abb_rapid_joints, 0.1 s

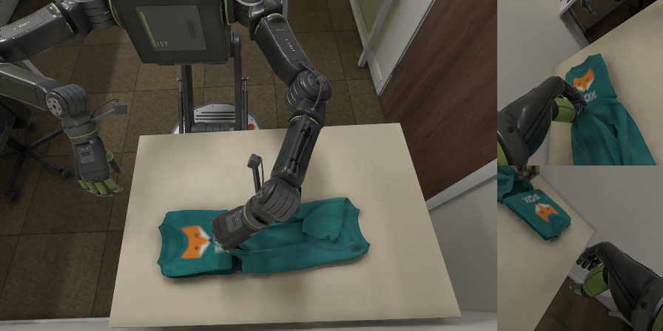R joints 96 47 -93 116 -118 70 -117, 495 -135 115, 0 1 -100, 98 20 0, 40, tips 15 19 125, 21 74 125, 4 74 126, -13 75 122, -28 76 109. L joints 80 29 -65 52 99 -78 -54, 620 177 90, 0 1 -100, -29 96 1, 0, tips 13 -53 118, 21 -53 124, 4 -56 125, -12 -50 122, -27 -52 109. Torso joints 280. Base. Camera 775 250 780, -43 -5 -90, -3 100 -4
T_ROB_R: MoveAbsJ [96.2,47.2,-92.8,116.2,-118.1,70.2,-116.9], vmax, fine, tool0;
T_ROB_R: g_MoveTo 40.0;
T_ROB_R: Set_thumb [14.7,19.3,124.7];
T_ROB_R: Set_index [21.1,74.4,125.5];
T_ROB_R: Set_middle [3.8,74.0,125.6];
T_ROB_R: Set_ring [-12.6,74.8,121.7];
T_ROB_R: Set_little [-28.0,76.4,109.1];
T_ROB_L: MoveAbsJ [79.6,29.1,-64.7,52.2,99.3,-77.9,-54.3], vmax, fine, tool0;
T_ROB_L: g_MoveTo 0.0;
T_ROB_L: Set_thumb [12.8,-53.3,118.4];
T_ROB_L: Set_index [21.4,-52.9,124.1];
T_ROB_L: Set_middle [3.9,-55.9,125.3];
T_ROB_L: Set_ring [-12.4,-50.3,122.1];
T_ROB_L: Set_little [-27.3,-51.7,109.5];
Set_torso [279.5];
Set_base [0.0,0.0,0.0];

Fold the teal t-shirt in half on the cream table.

T_ROB_R: g_MoveTo 40.2;
T_ROB_R: Set_thumb [14.8,19.0,124.7];
T_ROB_R: Set_index [21.0,74.5,125.5];
T_ROB_R: Set_middle [3.8,73.5,125.5];
T_ROB_R: Set_ring [-12.6,75.2,121.6];
T_ROB_R: Set_little [-28.0,75.9,109.1];
T_ROB_L: MoveAbsJ [78.2,29.4,-64.4,52.0,99.1,-77.2,-55.5], vmax, fine, tool0;
T_ROB_L: Set_thumb [20.6,-78.3,101.1];
T_ROB_L: Set_index [19.5,-33.4,114.1];
T_ROB_L: Set_middle [4.9,-43.1,118.8];
T_ROB_L: Set_ring [-12.4,-50.2,122.1];
T_ROB_L: Set_little [-27.2,-51.7,109.5];
Set_base [0.0,0.1,0.0];
